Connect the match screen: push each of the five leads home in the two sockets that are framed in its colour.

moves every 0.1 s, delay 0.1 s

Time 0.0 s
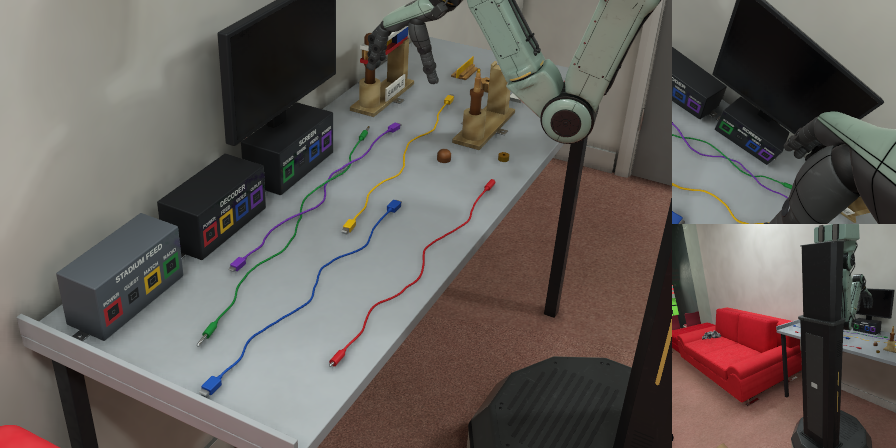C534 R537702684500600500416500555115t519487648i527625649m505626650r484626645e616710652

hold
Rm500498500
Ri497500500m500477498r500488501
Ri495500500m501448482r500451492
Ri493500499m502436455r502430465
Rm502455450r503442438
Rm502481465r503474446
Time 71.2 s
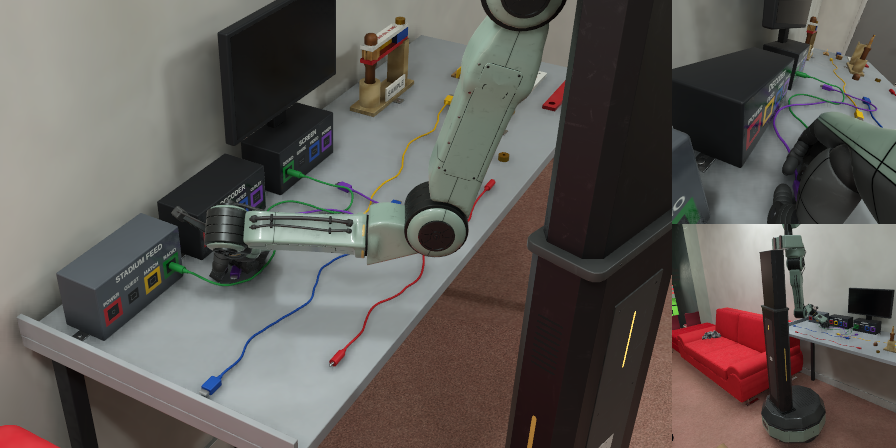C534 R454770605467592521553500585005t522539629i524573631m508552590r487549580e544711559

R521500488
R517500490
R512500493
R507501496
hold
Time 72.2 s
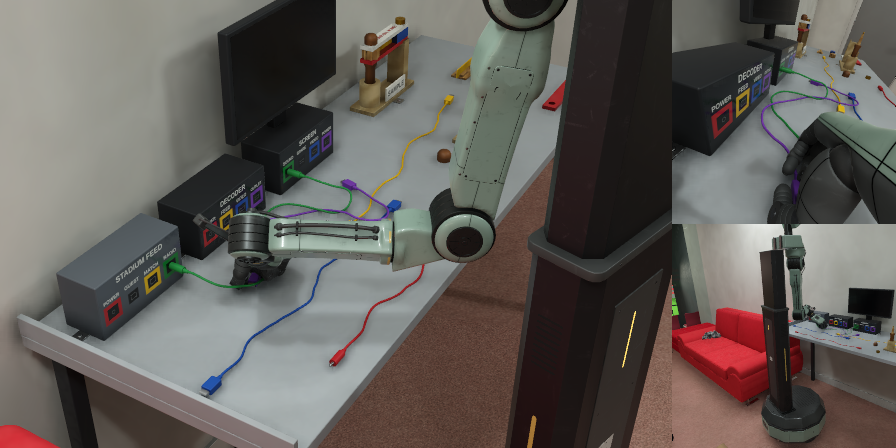C534 R461770600467592521553500585005t522539629i524573631m508552590r487549580e553712558

R500493500t500497500i499503500
R499485500t500494500i499508500
R497479502500496500500t500492502i499509500
R495476505500492500500t500494500i499505500
R492476508500488500500
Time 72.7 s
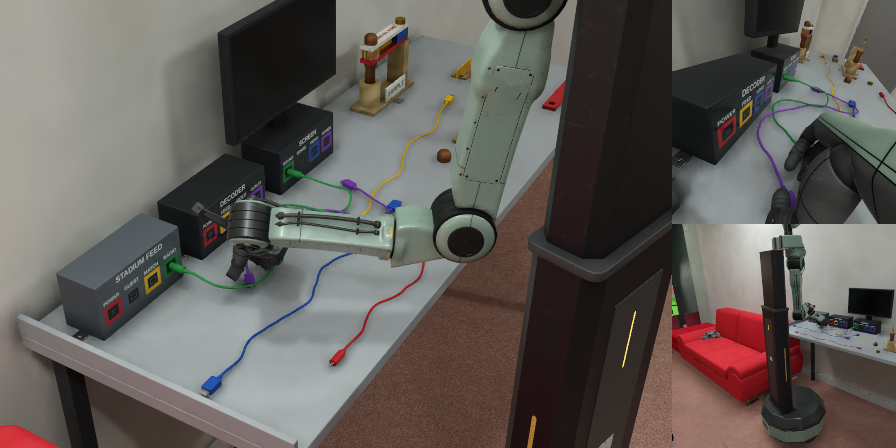C534 R460761601466592519548500588016t522531630i523582631m508552590r487549580e554713558

R488478511500484500500
R487480512501482500500
R488481512501482501500
R490484510500482501500
R494488507500482500500
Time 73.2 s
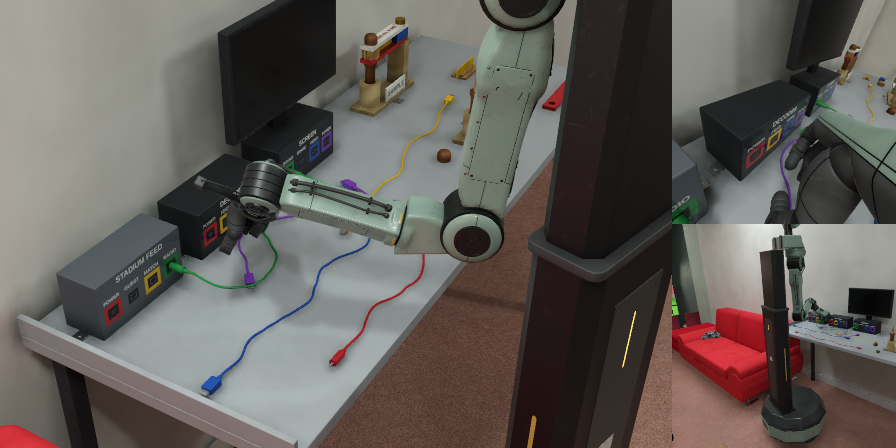C534 R453751607462592506516500599017t522530629i523582631m508552590r487549580e558713559

R498493505500482500500
R501497503500482501500
R503499503501482501500
R503499503501482501500
R502499502500482501500
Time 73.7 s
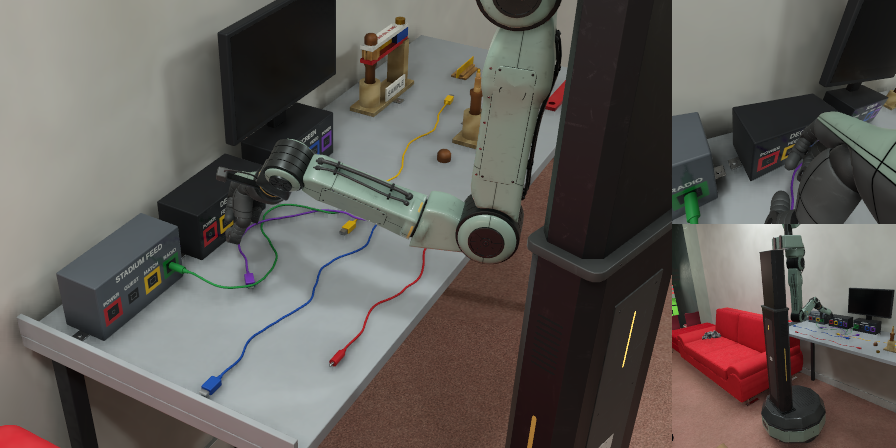C534 R453749608462592493481500598017t522530629i523582631m508552590r487549580e566713558

R502499502500481500500
R503499502500481500500
R503499502500482500500
R505503500500482500500
R509507498500482500500
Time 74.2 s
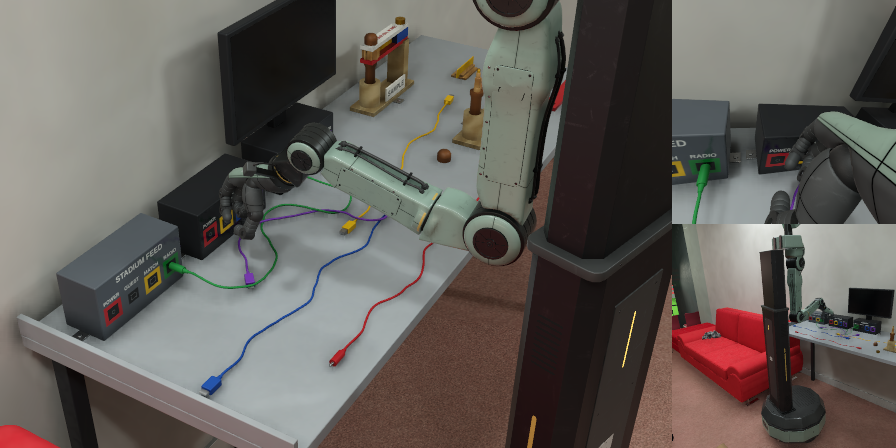C534 R455749608467592480447500585017t522530629i523582631m508552590r487549580e568713557

R514512496500482500500
R516516494500482500500
R517517492500482501500
R517517492500482500500
R515514494500485500500
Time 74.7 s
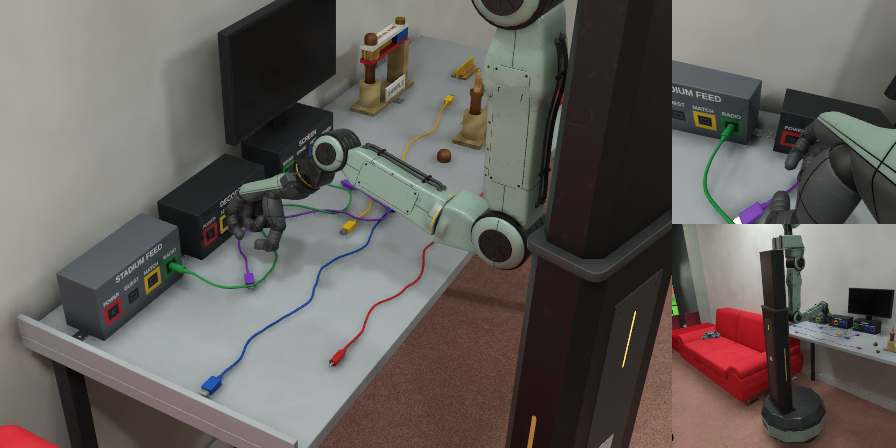C534 R464757604476592470422500562017t522530629i523582631m508552590r487549580e572713553

R510510496500489500500
R505505497
hold
hold
hold
R499501498501496499500t500501500i500499500
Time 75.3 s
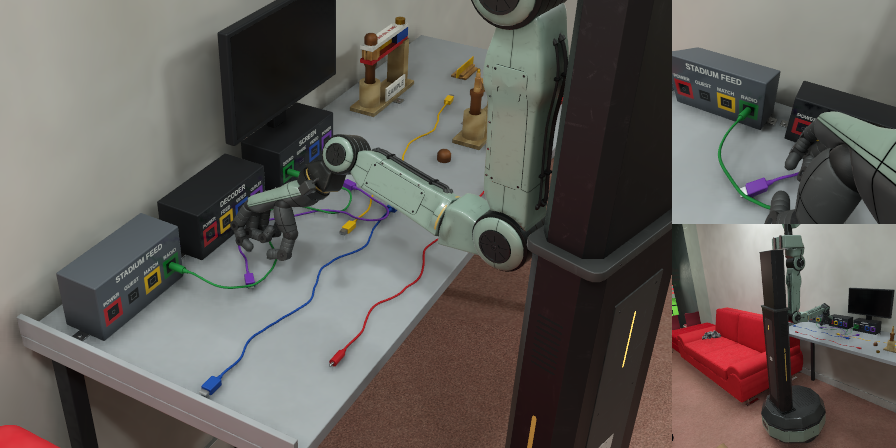C534 R467760603479592467416500554017t522530629i523582631m508552590r487549580e572713553

R498502495503492499500
R497502492506488499500
R496502489507485499500
R496502489508483498500
R496502489508483498500
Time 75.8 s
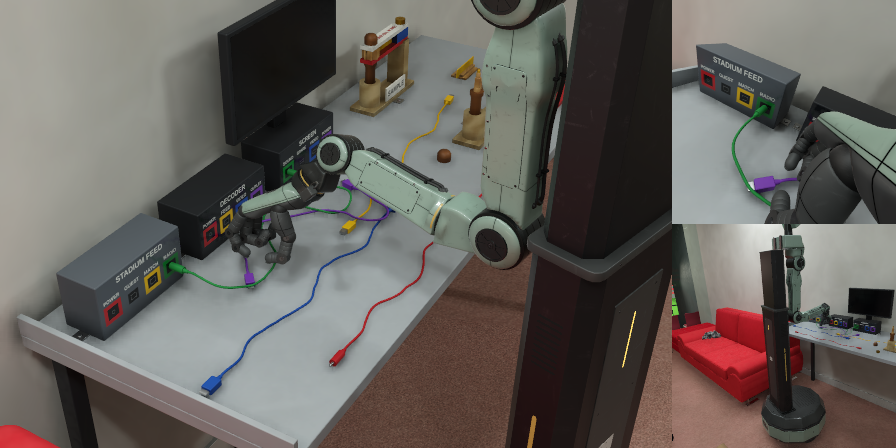C534 R466761599487595473406497535016t522531629i523581631m508552590r487549580e570713555

R496502489507483498500
R496503488507483499500
R497503488507483499500
R497503488507484498500
R497504489507485498500
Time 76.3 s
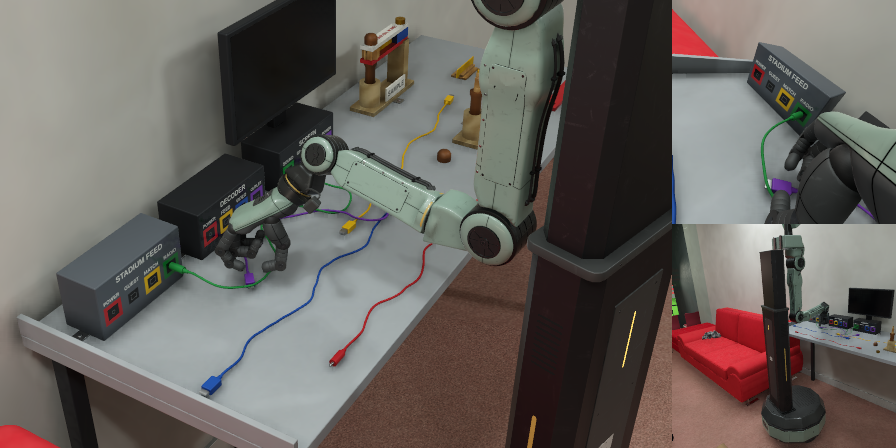C534 R464762593498599485400498502016t522531629i523581631m508552590r487549580e566713558

R497505490506486499500
R498508493504490499500
R499511496503494500500
R499513498
R500512500500499500500
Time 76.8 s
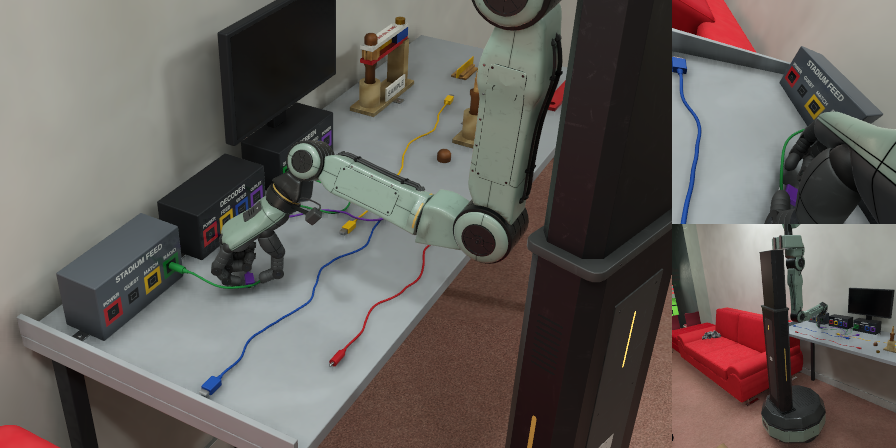C534 R463767590501600494401500483016t522531629i523581631m508552590r487549580e565713559

R500509503
R499506506
R498503509499500500500
R498501512497500499500
R498501512493500498500
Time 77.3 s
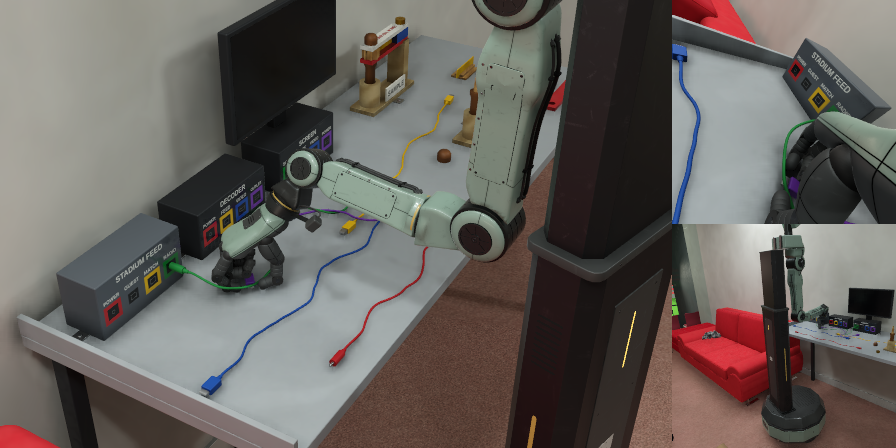C534 R462771592502600493402500482016t522531629i523581630m508552590r487549580e562713561

R498501511489501498500
R498501510485501497500
R498500509483500497500
R499500507486500497500i500501500
R499500505490500498500
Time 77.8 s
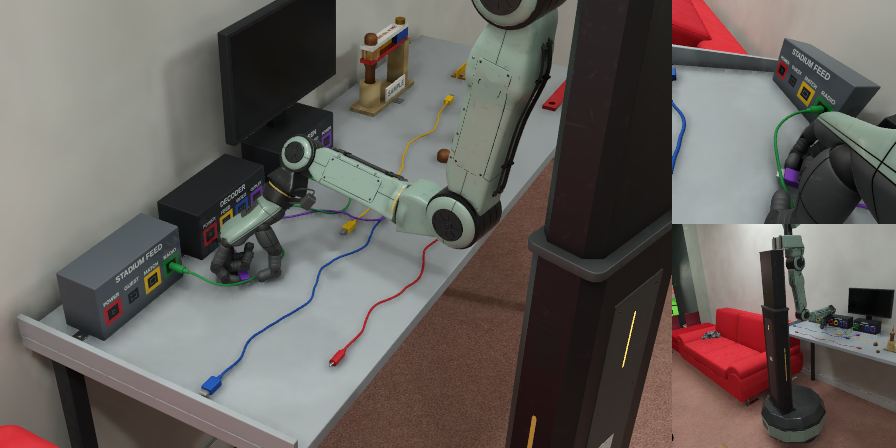C534 R462771597506595468402500483016t522532629i523581631m508552590r487549580e552712570

R500500502495500499500
hold
R500500500
Ri500499500
hold
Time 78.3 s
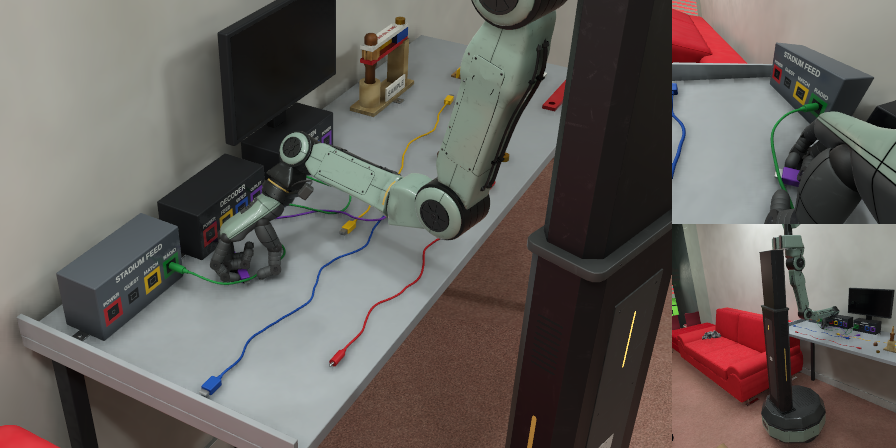C534 R462771597507592462402500483016t522532629i523581630m508552590r487549580e550711572

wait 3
Rm500500499
R500499500
R500497500
R499495501
R498494501499500500500m500500501
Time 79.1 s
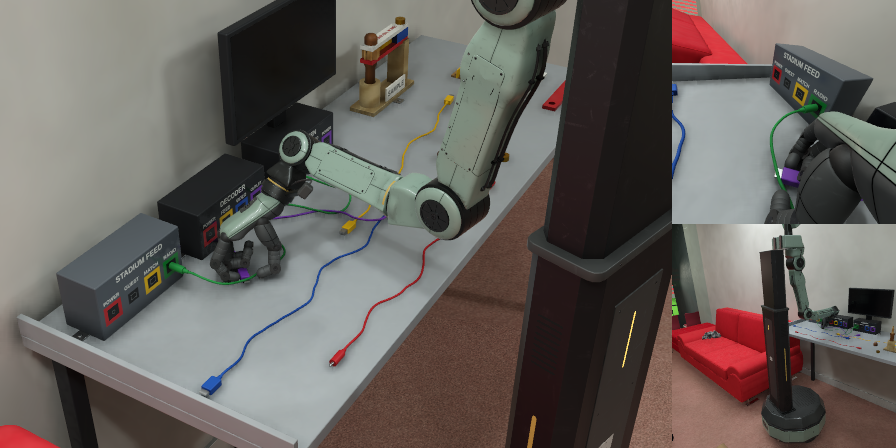C534 R462769598507592462402500483016t522531629i523581630m508552589r487549580e550711572

R497494503
R495495505
R493498506500501500500
R494502505
R496504504
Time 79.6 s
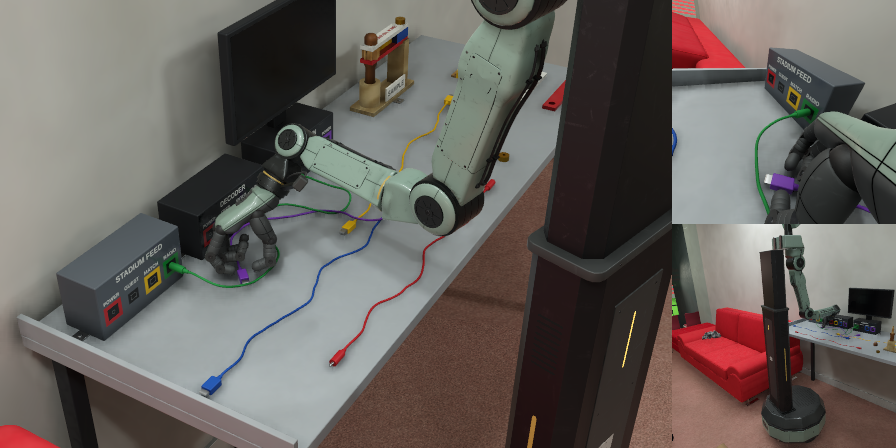C534 R459768600507592461401500484016t522532629i523581630m508552590r487549580e548710574

R498506502
R499506501
R500505500
R500503500
hold
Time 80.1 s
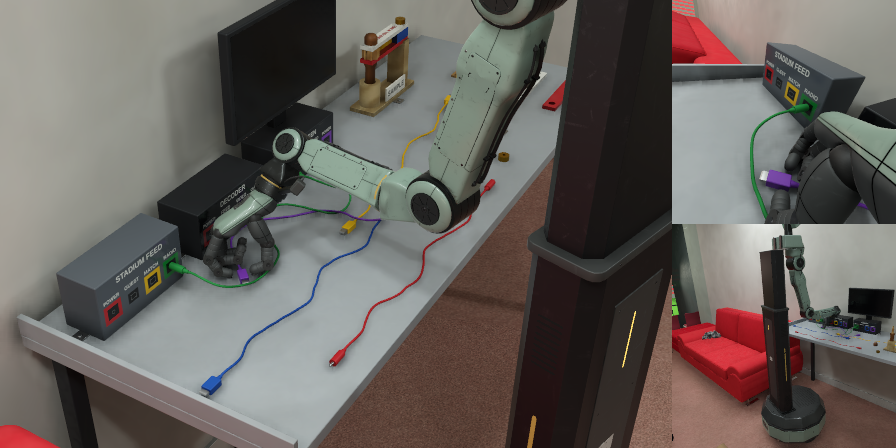C534 R458770601507592461401500484016t522532629i523581630m508552590r487549580e547710575

hold
Rt500502500i500498500
Rt500505500i500495500
hold
Ri500495500
Rt500502500i501495500
Ri501495500
